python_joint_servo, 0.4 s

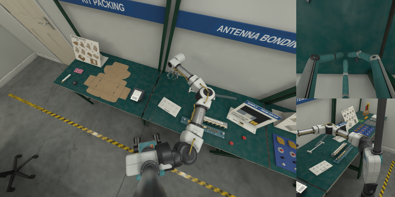R joints 99 42 -96 69 91 -85 -4, 742 -377 63, 6 -2 -100, 86 51 4, 15, tips 0 -14 200, 12 7 199, -12 7 200. Torso joints 268. Base. Camera 132 -19 970, 41 -6 -91, -16 -99 0
arm.servo_j([1.735, 0.733, -1.674, 1.197, 1.585, -1.482, -0.076])
arm.gripper.move(0.015)
arm.move_thumb(0.000, -0.014, 0.200)
arm.move_index(0.012, 0.007, 0.199)
arm.move_middle(-0.012, 0.007, 0.200)
torso.move(0.268)
base.move(0.000, 0.000, 0.000)

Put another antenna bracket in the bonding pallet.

arm.servo_j([1.688, 0.457, -1.645, 0.730, 1.582, -1.470, -0.442])
arm.move_index(0.012, 0.007, 0.200)
